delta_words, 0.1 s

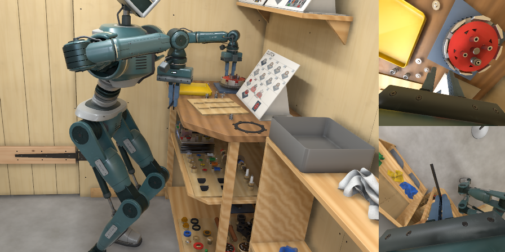R -27 361 1177, 0 100 0, -99 0 17, 4. L 259 436 2048, 0 100 1, 92 -1 38, 28. Base. Camera 1388, 3 35 94, 100 -7 0

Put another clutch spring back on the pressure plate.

R close 3 L left 40 down 18 near 45 tipnear 1 cw 19 B500500500
